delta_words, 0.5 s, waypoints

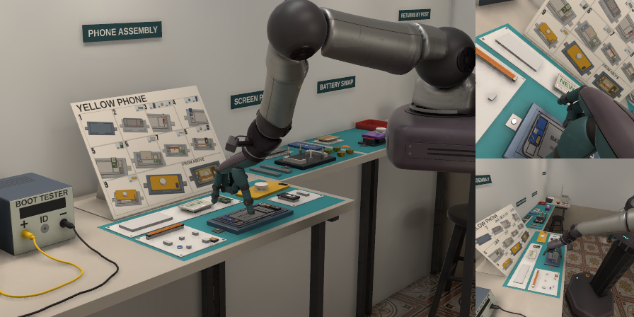R -15 477 1501, 1 100 0, -72 0 69, 71, tips 16 -11 123, 15 105 124, 6 43 75, -10 40 66, -21 39 60. Camera 525, 0 24 97, 100 0 0

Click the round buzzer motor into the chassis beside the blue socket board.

R left 29 down 2 near 37 ccw 23 close 28t499520493i500480494m500500500r500500500l500500500
